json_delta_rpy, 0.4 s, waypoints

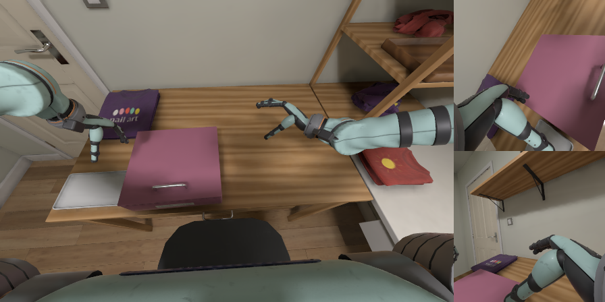R 421 -128 265, 5 88 -47, 93 13 34, 81, tips 12 -10 103, 18 89 104, 3 90 105. L 367 306 231, -40 12 -91, -87 26 42, 81, tips 12 11 103, 18 -89 104, 3 -89 105. Base. Head -3 52. Camera 122 -4 591, 52 -3 -85, -5 -100 1

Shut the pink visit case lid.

{"done": true}
